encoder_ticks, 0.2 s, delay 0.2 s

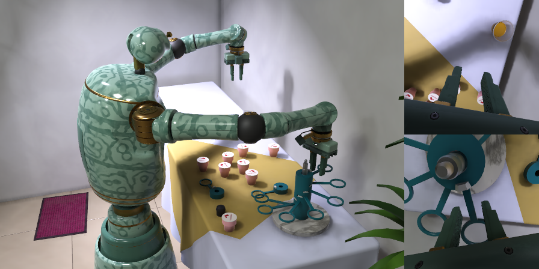R joints 105 34 -102 54 -114 103 -34, 640 -329 180, 0 -1 -100, -35 94 -1, 30. L joints 117 45 -97 62 142 -125 146, 595 382 306, 0 -1 -100, 100 -9 0, 30. Torso joints 273. Base. Camera -75 -1459 928, 23 87 -43, 96 -27 -2
3243,2435,890,2658,752,3218,1662,30,3381,2556,947,2753,3666,631,3708,30,273,0,0,2048

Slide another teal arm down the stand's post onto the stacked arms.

3264,2409,886,2615,759,3244,1626,30,3381,2556,947,2753,3666,631,3708,30,273,0,0,2048
